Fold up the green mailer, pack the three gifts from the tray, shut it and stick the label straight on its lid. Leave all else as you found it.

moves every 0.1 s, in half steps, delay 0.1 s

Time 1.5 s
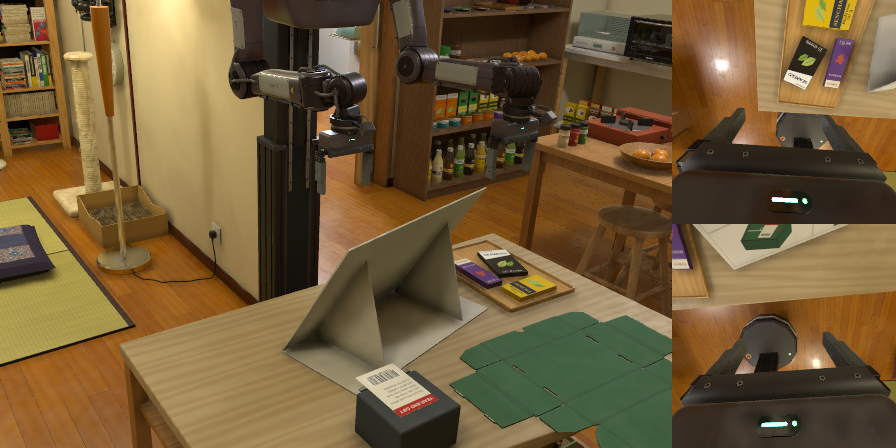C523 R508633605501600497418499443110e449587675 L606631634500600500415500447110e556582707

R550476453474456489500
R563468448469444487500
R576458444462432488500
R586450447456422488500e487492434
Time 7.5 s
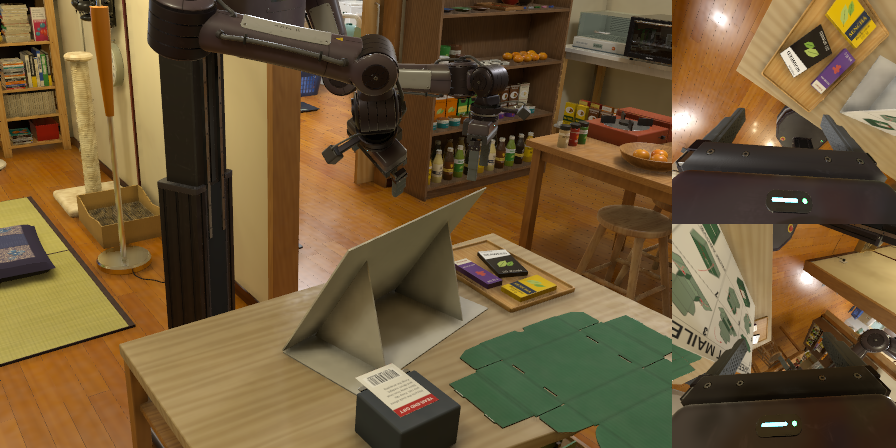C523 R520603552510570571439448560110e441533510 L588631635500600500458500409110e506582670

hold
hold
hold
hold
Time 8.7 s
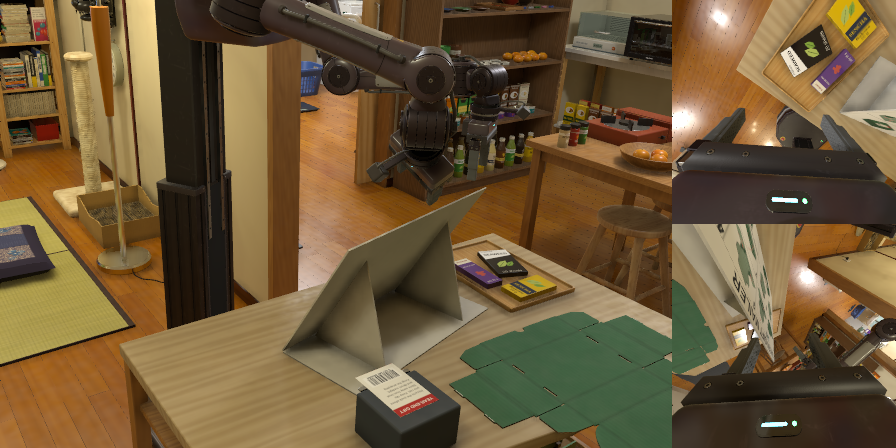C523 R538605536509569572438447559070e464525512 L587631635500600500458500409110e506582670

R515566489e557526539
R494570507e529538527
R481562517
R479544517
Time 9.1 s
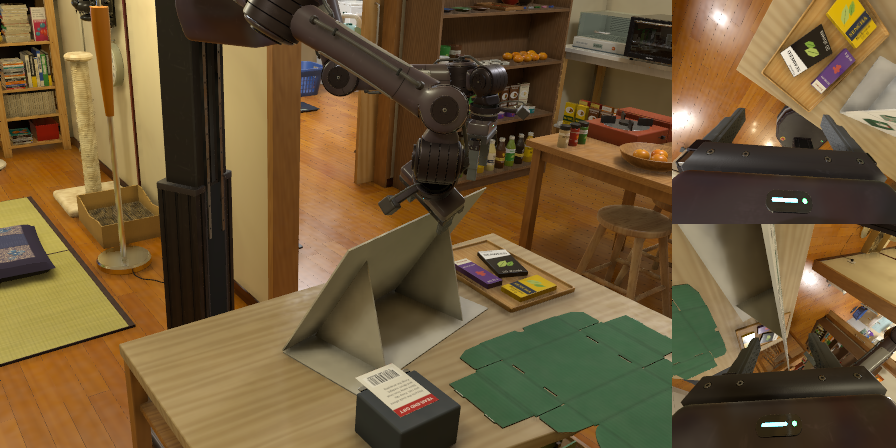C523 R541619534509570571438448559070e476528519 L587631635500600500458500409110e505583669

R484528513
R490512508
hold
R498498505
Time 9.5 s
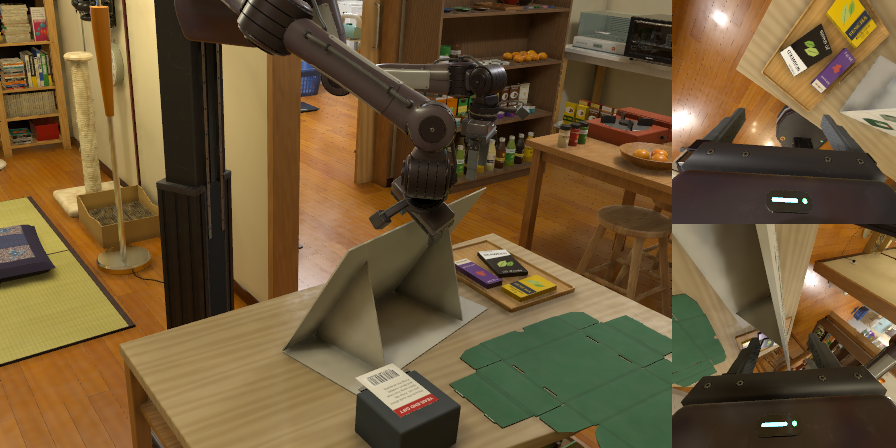C523 R539624536509570571438448559070e474532519 L587631635500600500458500409110e505583669

R498498505500500500460
R497498503500500500460
R497498503500500500460
hold
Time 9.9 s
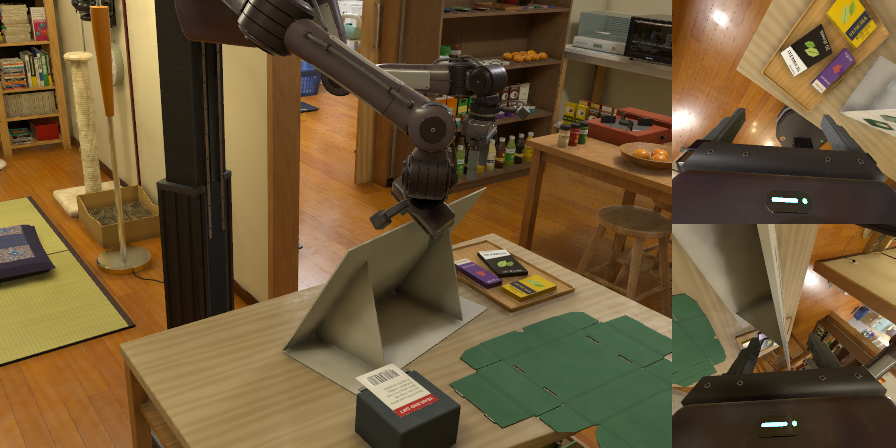C523 R539625536509570571438448559070e474532519 L587631635500600500458500409110e505583669

hold
R497496503500500500460
R497496503500500500460
R495498504500500500470
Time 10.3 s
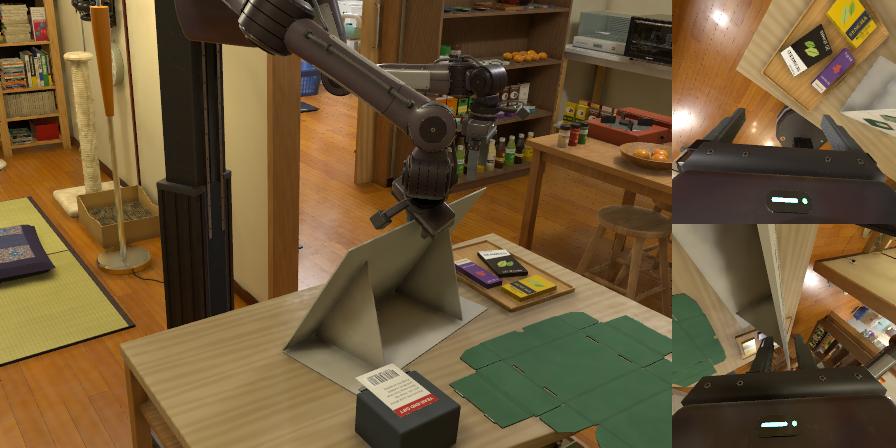C523 R539624536509570571438448559030e474532519 L587631635500600500458500409110e505583669

hold
R497498503
hold
hold
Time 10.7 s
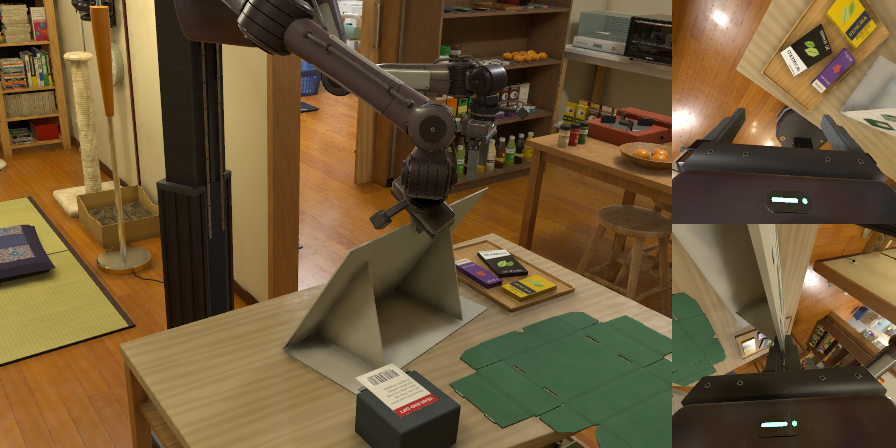C523 R539624536509570571438448559003e474532519 L587631635500600500458500409110e505583669

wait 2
R470472506501510502500
R441448505501520502500
R418452500502526499500
R399478501502532499500
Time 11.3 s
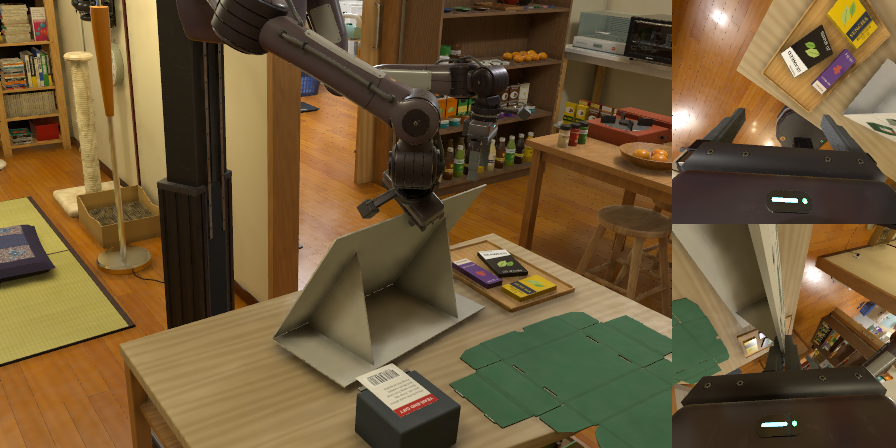C523 R534620536514571569443449564003e459531511 L588632635500600500458500409110e505583669

R395492498503536501500
R398496495503536501500
R402496489503536501500
R401496485501536502500
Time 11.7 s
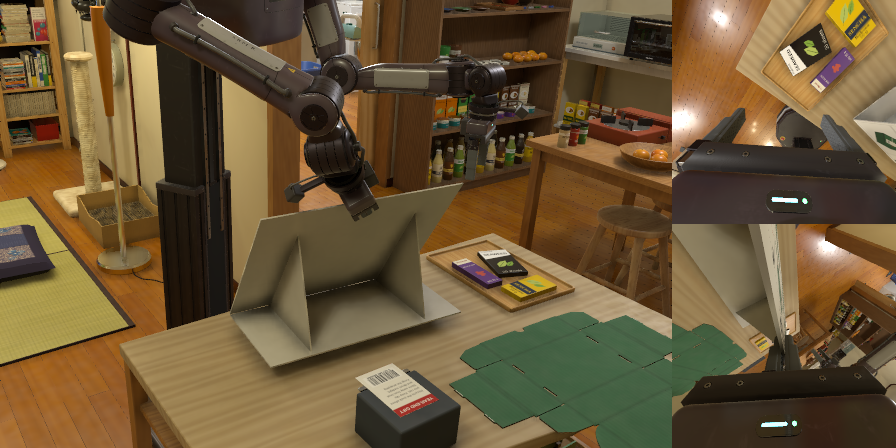C523 R511617535533570563462449577003e425526507 L587631635500600500458500409110e505583669

R400496479501536502500
R400498473503538501500
R402498467501540502500
R402498463502540504500e442444533
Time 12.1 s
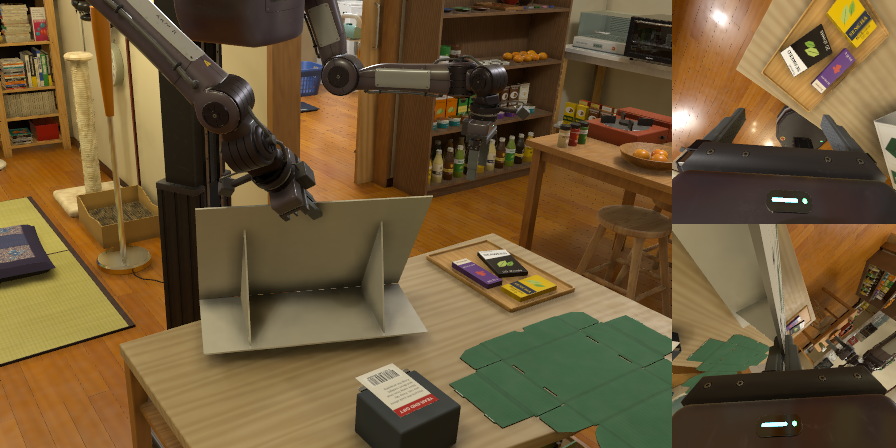C523 R490617530551570551486449585003e403511512 L587631635500600500458500409110e506582669

R407498454501540502500
R411498448501540502500
R410498445502540504500
R413496437501540502500
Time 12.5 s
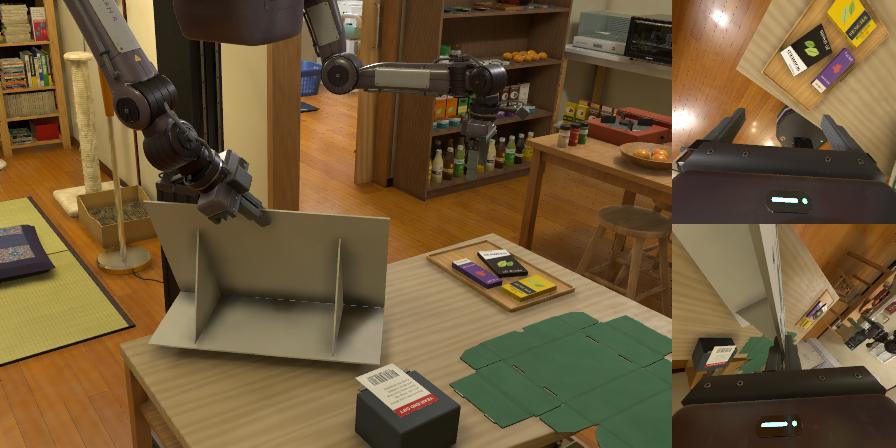C523 R469617519564570532514449585003e392500520 L587631635500600500458500409110e506582670

R417498431501542502500
R421500427501542502500e478500520
R425498421500540500500e476506521
R429500419500538500500e480512515
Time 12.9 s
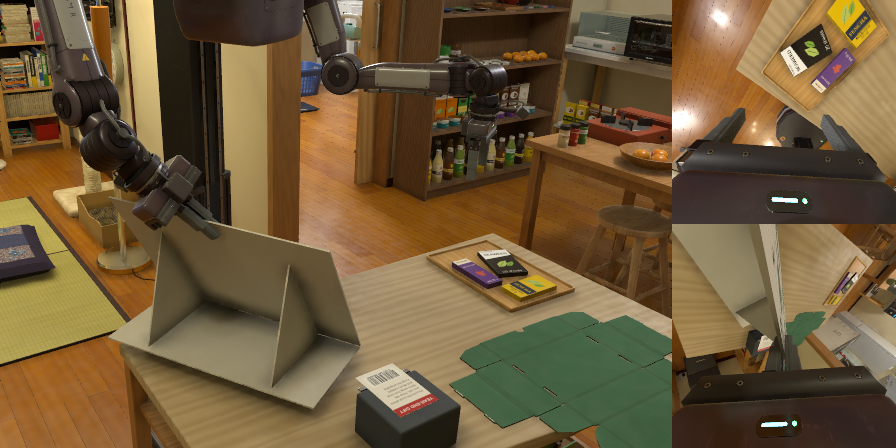C523 R450617504570570509541448575003e386496525 L587631635500600500458500409110e506582670

R440514425500534500500e487524505
R454528441500528500500e499536492
R476532469501516502500e507532486
R492528492
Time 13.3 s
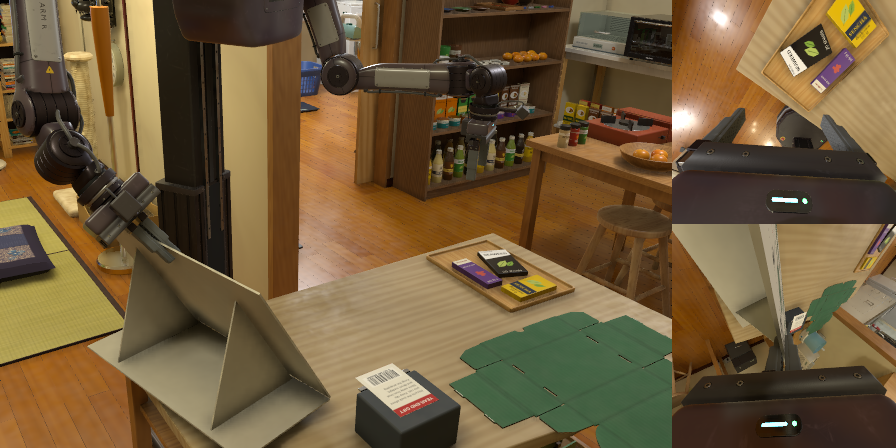C523 R437620487571570491559448562003e383501527 L587631635500600500458500409110e506582669

R499514503500500500500
hold
R498500505
hold
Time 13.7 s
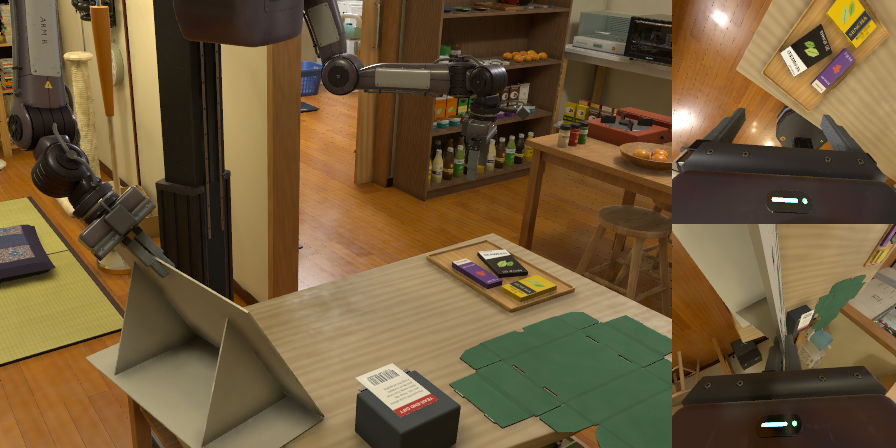C523 R436624486570570488561449561003e384504525 L587631635500600500458500409110e506582669

R500500504503500501537
hold
hold
R497500503
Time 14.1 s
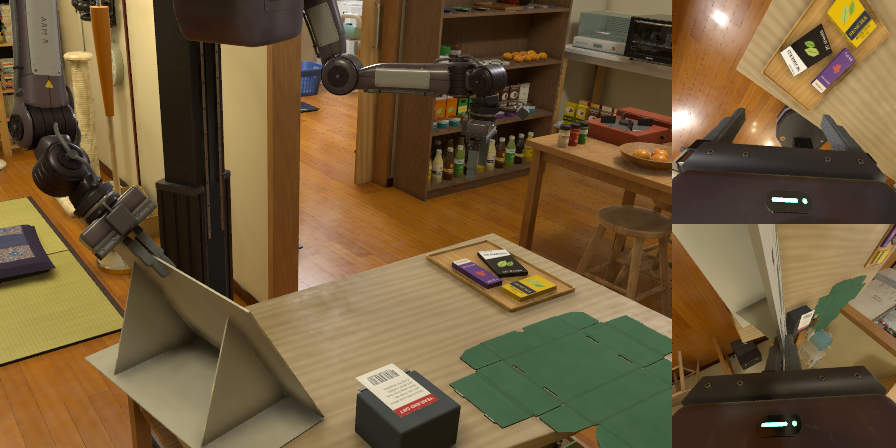C523 R436624486570570488561449561003e384504525 L587631635500600500458500409110e506582669

hold
R501498502502500499500
hold
hold
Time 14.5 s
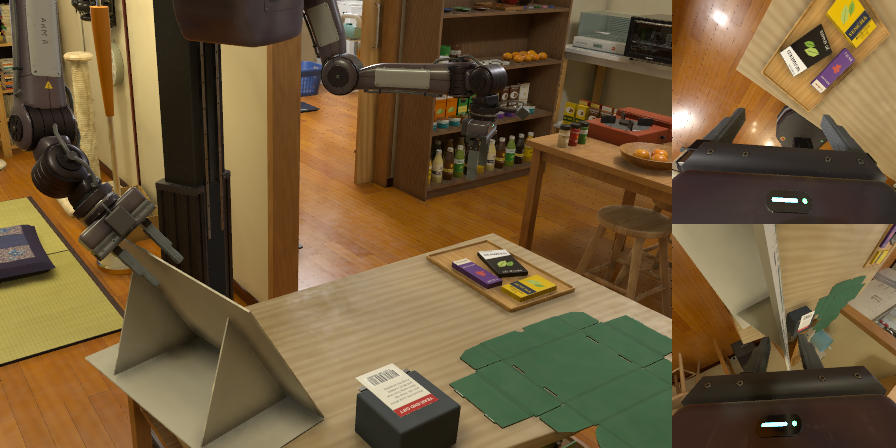C523 R436625486570570489561449560040e384504525 L587631635500600500458500409110e506582669

R496490502
R485458489
R474424479500500500520
R482408484
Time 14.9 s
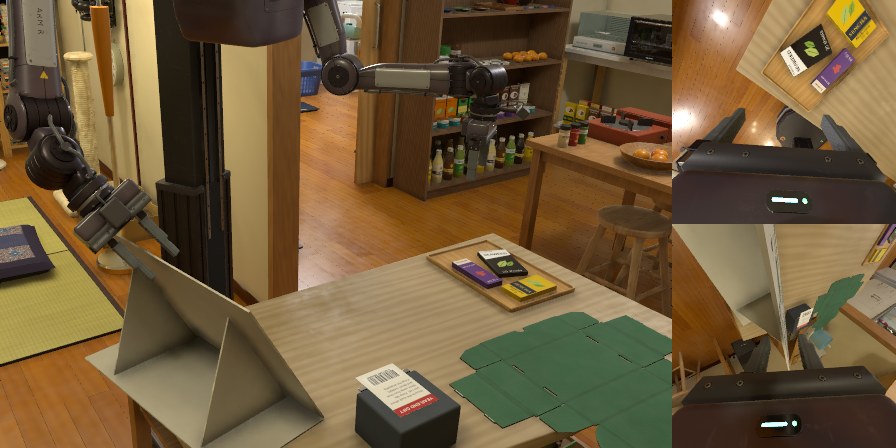C523 R434619484570570489561449560040e383501527 L587631635500600500458500409110e506582669

R504414498
R539442525
R570470549502504499540
R577488554512520502540
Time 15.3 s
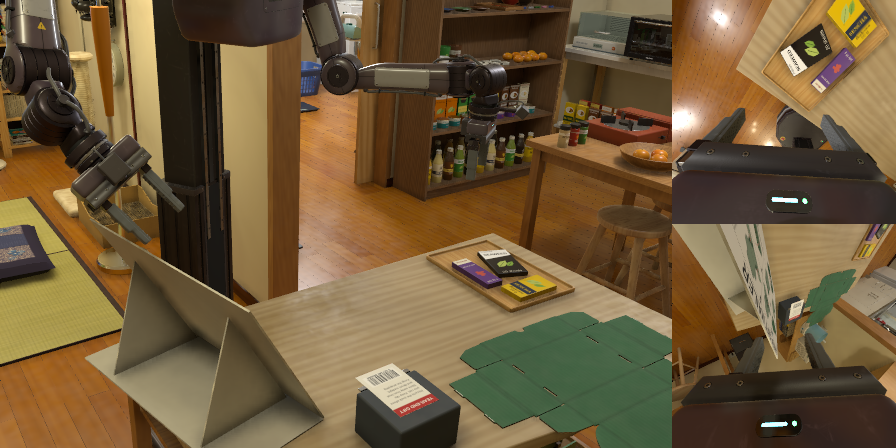C523 R438603486570571489561448560065e381488534 L587631635500600500458500409110e506582669

R571496550523536503527e492494512
R566500548528546505500e492504508
R564502549531548507500e497508499
R564502549531550507500e501516491
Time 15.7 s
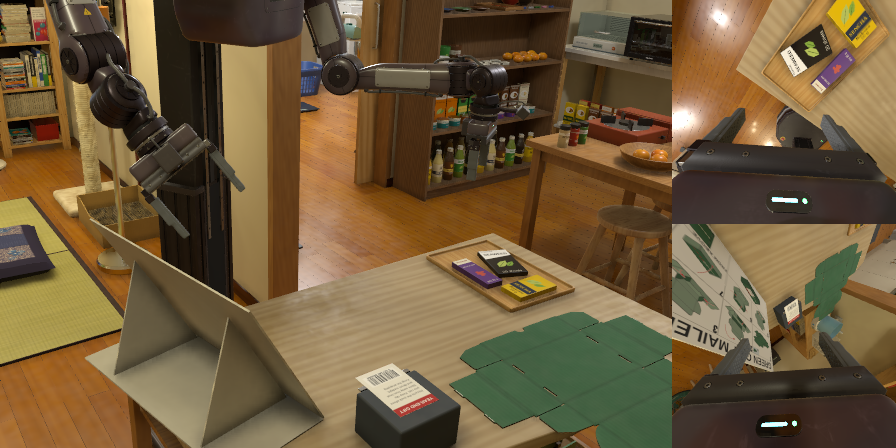C523 R455603496564575483576443530100e380486536 L587631635500600500458500409110e506582669

R566502548531550507500
R566502548531550507500
R565502546531550507500
R565502546533550506500
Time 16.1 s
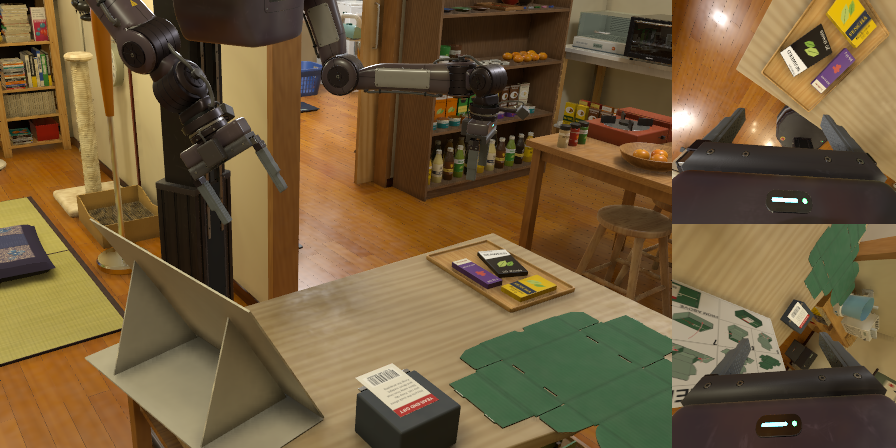C523 R470604506552583479582445485100e381491533 L587631635500600500458500409110e506582669

R563504547533550506500
R566502548532550508500
R566502548532550508500
R565502546531552507500
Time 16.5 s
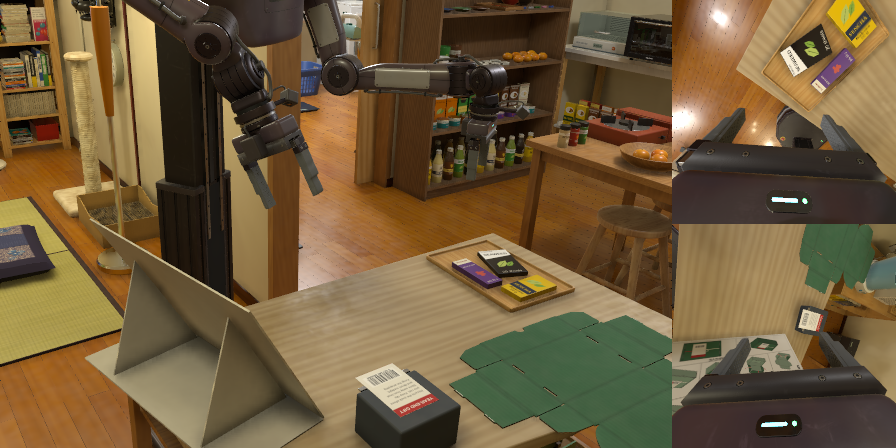C523 R485605516541590483570458443100e390502521 L587631635500600500458500409110e506582669

R565504546531552507500
R564504549534550508500
R564502549534550508500
R561502546531550507500
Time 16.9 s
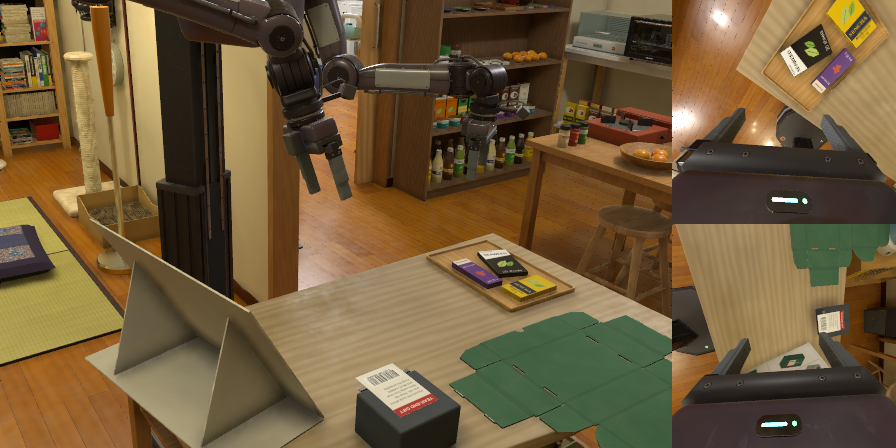C523 R500606526531595492543479412100e408515510 L587631635500600500458500409110e506583669

R557502543529546507500
R543502534522534506500e566520492
R527500523514524503500
R512498512
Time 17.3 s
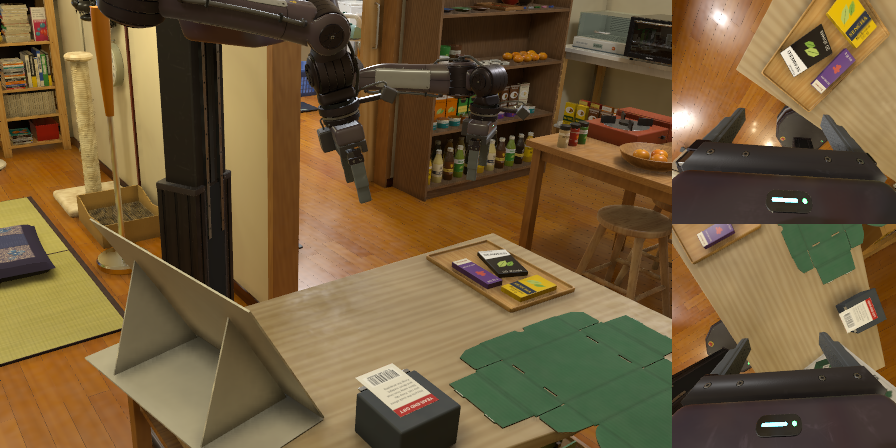C523 R511607534526597502515498401100e425522506 L587631635500600500458500409110e506583669

hold
R499498503500500500500
hold
B500501501
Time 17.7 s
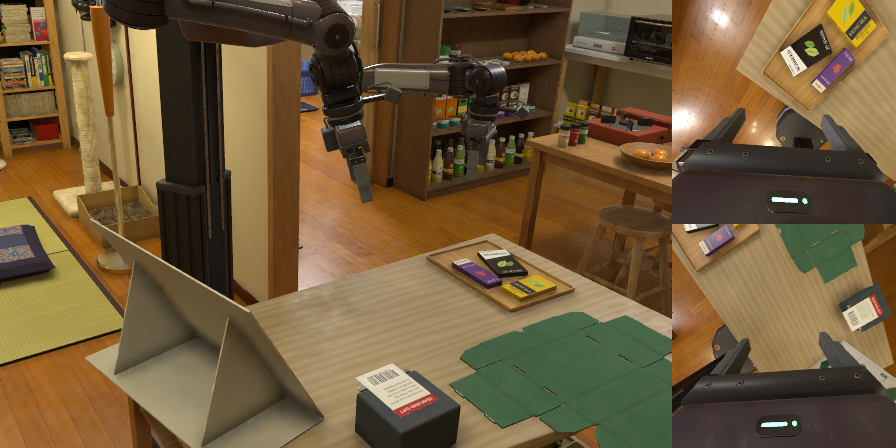C523 R512607535526597503511500401100e427523506 L587631635500600500458500409110e506583669

B503503509
B507507523
B511512539
B515517552
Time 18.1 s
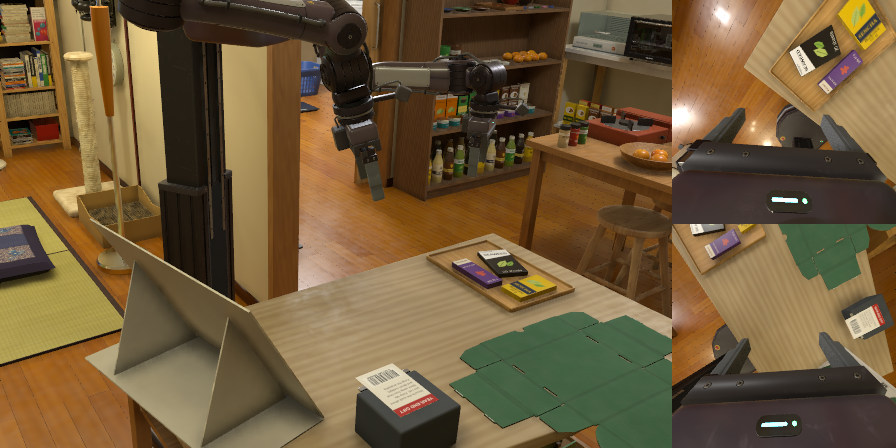C523 R519607539526597505516500401100e434523506 L589631642500600500463500407110e507582672

B518521561
R500498506 B520523566
B520522567
B518520563
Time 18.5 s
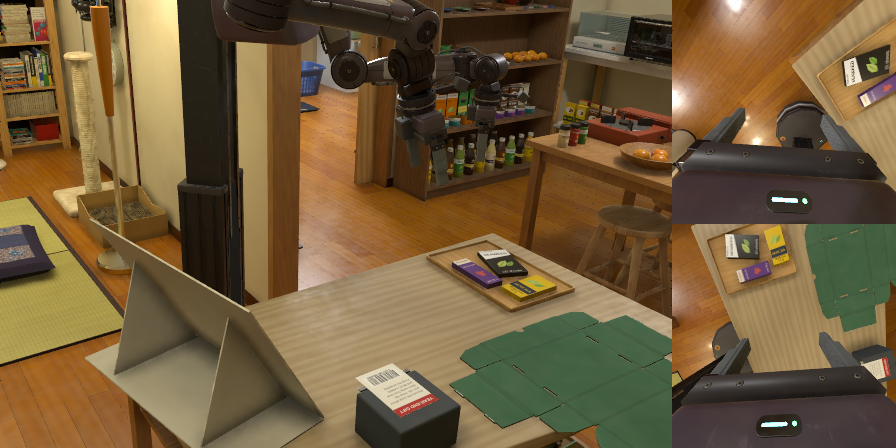C523 R549607562524597509535500406100e469523512 L598632677500600500481500402110e510582689

B515518555
B512514542
B508509528
B503504512
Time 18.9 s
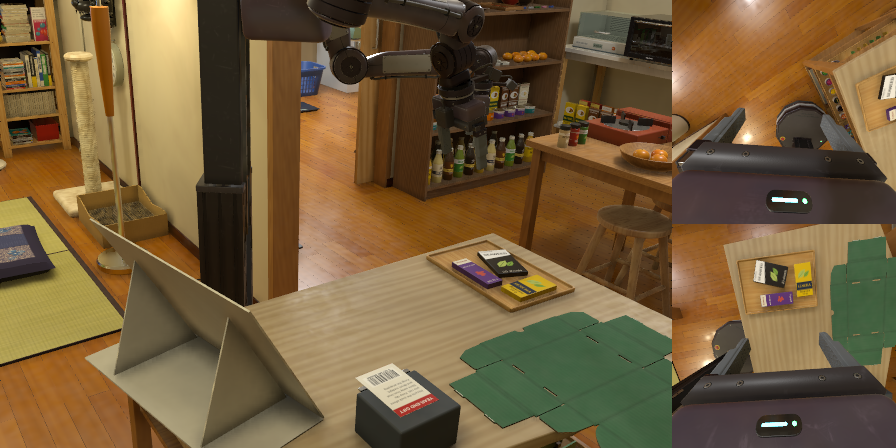C523 R568607583522597512549500413100e498522523 L598631705500600500497500400110e510583703

hold
hold
hold
hold
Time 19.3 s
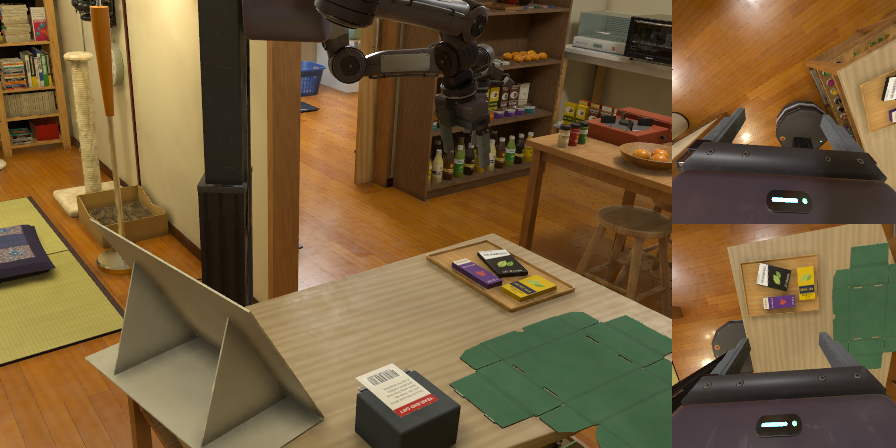C523 R568607584522597513550500413100e502522524 L598631706500600500498500400110e509583705

hold
hold
hold
hold
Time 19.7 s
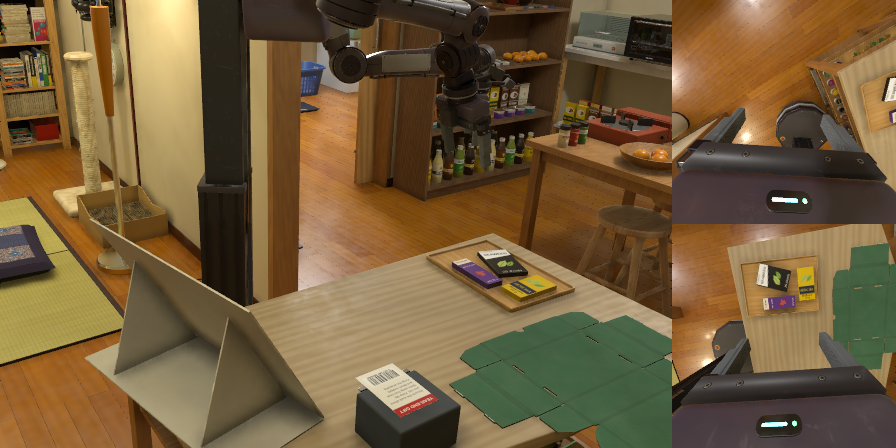C523 R569607584522597513550500413100e502523525 L598632706500600500498500400110e510582706

hold
hold
R499502503 L499504503
R499512503e505516502 L499512503e505510502
